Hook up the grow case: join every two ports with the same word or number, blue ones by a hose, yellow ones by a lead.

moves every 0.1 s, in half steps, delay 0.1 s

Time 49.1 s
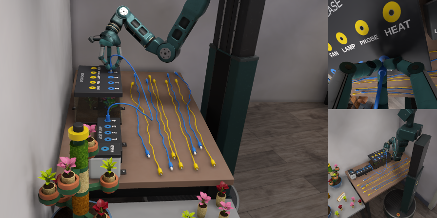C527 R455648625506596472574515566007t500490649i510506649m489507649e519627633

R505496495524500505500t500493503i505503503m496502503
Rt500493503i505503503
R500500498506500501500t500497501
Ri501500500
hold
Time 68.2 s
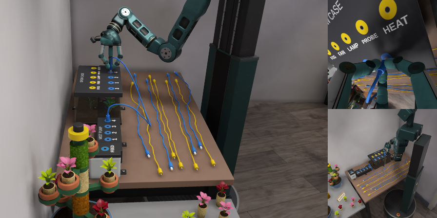C527 R455647625506592460580520557008t500488650i512507651m489506650e520627634

R502518500506500501500t501525484i464479463m532487477
R502522498506500501500t502525484m532487477
R503522497506500501500t502525484m532488477
R503528497506498499500t502525484m532488478
R503530495t502525484m532488477
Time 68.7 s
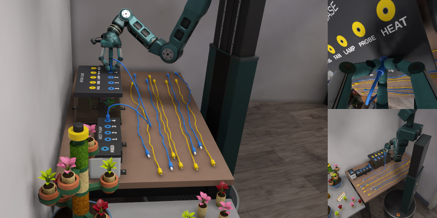C527 R455650625504593465579519558007t500488650i510506649m489506650e521628633

R503526495t502525483i466480465m532488477
R503514495t500527481i469482473m533481471
R502500498
R500494500
hold
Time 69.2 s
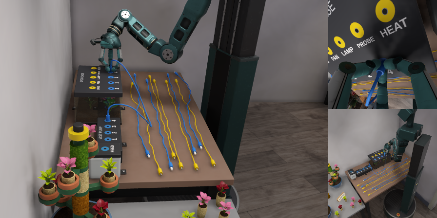C527 R455651625505594466579517559007t500488650i510506649m489506650e521628633

hold
hold
Rt500520488i476486482m525486482
Rt500506497i492495496m508495496
Rt500499500i501500500m499500500
R502496500t500499500
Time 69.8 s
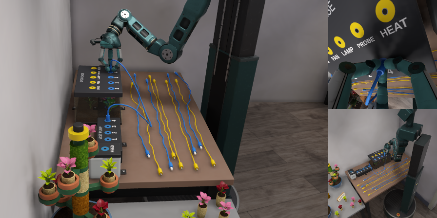C527 R455651625505594465579517559008t500488651i511506650m489506650e521628633

Rt500499499i501501499m499501499
Rt500499499i501501499m499501499
Rt500498499i502501499m498501499
R500500500t500498500i502501500m498501500
R500496500t500496501i503502501m497502501
R499484504t500490501i509505502m491505502
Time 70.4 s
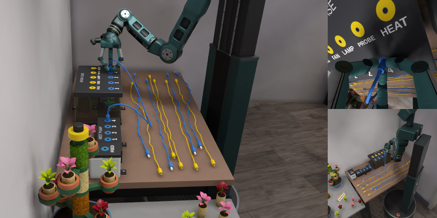C527 R455650625505594465579517559016t500483650i514508649m486508650e521628633

R498468509t500484501i515508502m486508502
R497446521t500482501i516509502m484509502
R497426533500502500500i512507501m488507501
R494410546499502504500t500493501
R495412552500502508500
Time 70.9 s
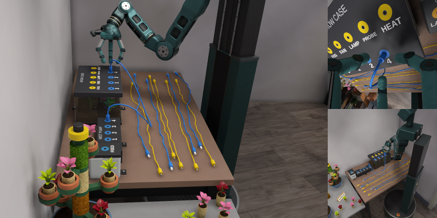C527 R455639629505594466579517558055t500463652i531518652m469518652e516625637

R502456555507504513500
R509506559514506517500
R516546564522506518500
R520562571531504518500t500504500i498499501m503498500
R523572575535502517500t500509500i493496501m508495500
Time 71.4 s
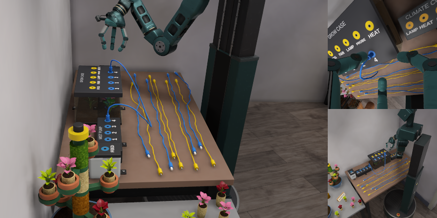C527 R455632645492596474579522557061t500461653i534519652m467519652e516624643

R525574576536500513500t500513500i490494500m510494500
R527576576537500508500t500513500i489494500m511494500
R529574575540500505500t500504498i494497498m505497498
R530570571540500505500t500515494i481489491m519489491
R531566565540500503500t500502500i496498500m503499500
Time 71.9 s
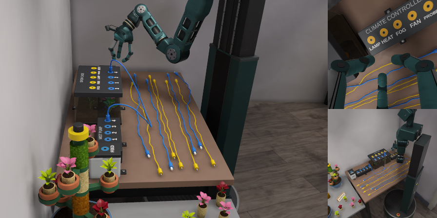C527 R461652665481598505578512562034t500476652i523513652m478513652e530630637

R532560560541502501500t500508497i490494496m509495496
R531556557541502499500t500516492i481489488m519489488
R530552553541504499500t500496502i505503503m495503503
R527548547541504499500
R526542541541504499500
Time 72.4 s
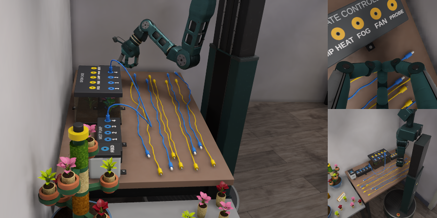C527 R469667682480590539579491561001t500489647i507504646m493504646e542633629

R525538537538504498500
R522534532538506498500
R518532527538508498500
R515530523538508498500
R513528520536508496500
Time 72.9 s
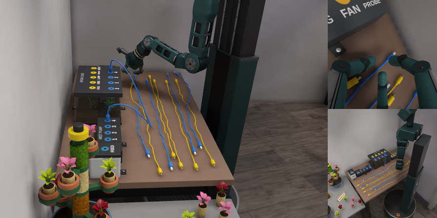C527 R475676692484573566581471552028t500478652i519511653m481511652e550634621

R510524516530506497500
R507518511522504499500
R503510505512502499500
hold
hold
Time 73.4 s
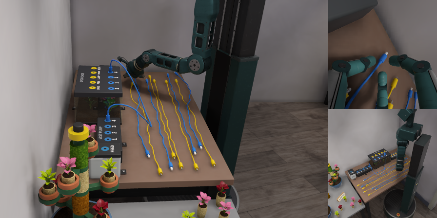C527 R478681697489553584582457537028t500478652i519511653m481511652e553634619

R500500502
R503504514
R508508527500498502500
R509510533
R509512533500496500500
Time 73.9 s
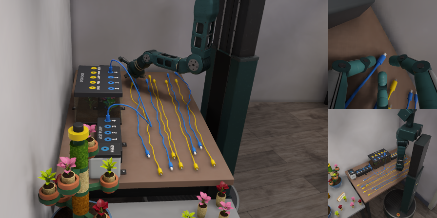C527 R479683701488553584582458538028t500478652i519511653m481511652e552634620

R505516530
R501520524
R498518517
R498516509
hold
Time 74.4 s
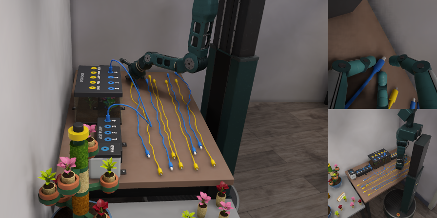C527 R479687707487553584582458539027t500478652i519511653m481511652e549634622

hold
Rt500501501i497498500m501499501
Rt500503501i495497500m503498501
Rt500504501
Rt500501500i498499499m501499499
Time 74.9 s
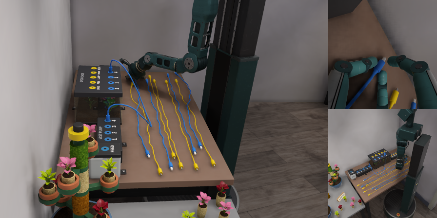C527 R479687707487553584582458539021t500481652i516509653m484509653e548634623

Rt500505498i493496497m507496497
Rt500509496i488493494m512493494
Rt500510495i487492493m513492493
Rt500506498i495497498m508496497
Rt500502499i503502502m503498499
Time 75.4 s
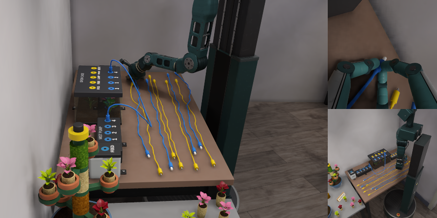C527 R479687707487553584582458539006t500485651i505503648m488507651e548634623

R500498500t500503499m504497498
R500490500t500503499
R498482498499498504500t500503499m504497498
R495476495501496514500
R492476490501492524500
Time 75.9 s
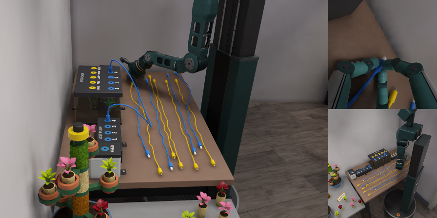C527 R479685707485553583582460540009t500484652i508505649m487507652e549634622

R489478488501490531500
R483476487502490534500
R477478487502492536500
R470476486501494539500
R466476485498498537500
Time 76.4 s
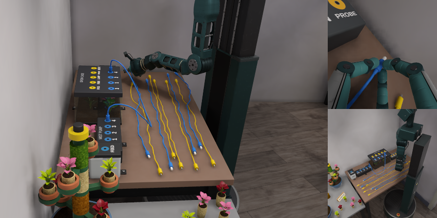C527 R474679704465545582587484546010t500484652i508505649m487507652e553634618

R462474484496500538500
R457476483494502538500
R458482485491506535500
R460488484487508532500
R464496487485508526500
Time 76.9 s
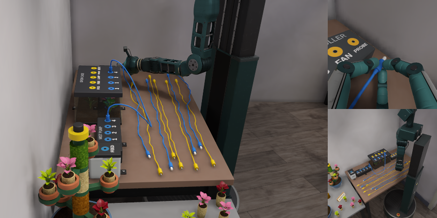C527 R463673700454537581589515544010t500484652i508505649m487507652e553634619

R474502494488508519500
R485506497492504510500
R493504497
hold
hold
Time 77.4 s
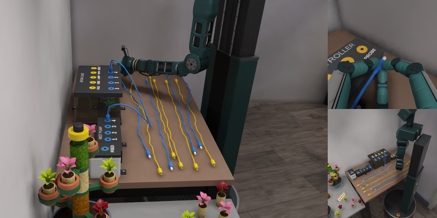C527 R459674698453538580588528538010t500484652i508505649m487507652e550634621

Rt500504498m504496498
R498500500t500503499m503497499
R494504501t500502499i502501501m502497499
R492508500500502502500m502497498
R491508498m503497498
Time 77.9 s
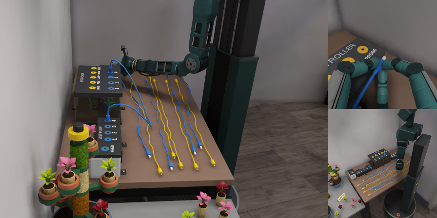C527 R458674698453537580588529538010t500484652i509505650m487508652e550634621

R493508497502502500500m503497498
R494508499m502497499
R494510499m502497499
R491510498m502497499
R492510500m502497499
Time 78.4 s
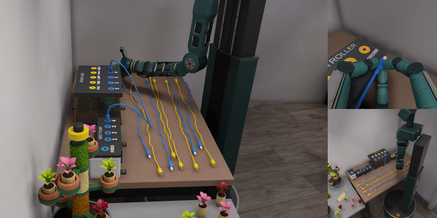C527 R457676698454536581588529537011t500484652i510506650m487507652e548634623

Rm501497499
Rm501498500
Rm501498500
Rm501498500
R502500502t500508497i489493494m509493494
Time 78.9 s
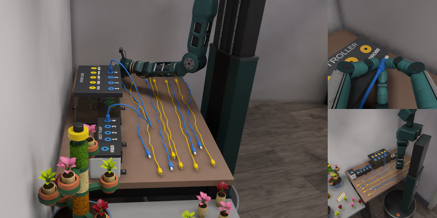C527 R456676698454536581588529537012t500485652i512507651m488507652e547634623

R509494502t500517491i478487485m521487485
R511484502t501526484i468481473m531481473
R512476497500498500500t501520488i475485480m525485481
R511468495500496500500t501517491i479487485m522487485
R510466492498494498500t501517491
